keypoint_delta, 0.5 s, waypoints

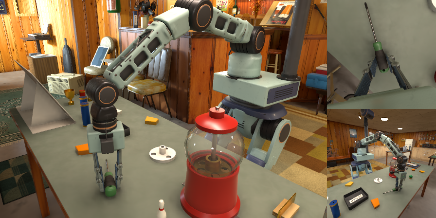R -159 462 599, -1 100 1, 96 1 28, 34. Base. Camera 486, 0 36 93, 100 0 0

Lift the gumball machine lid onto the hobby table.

R499497502477500490526501505 B500500500
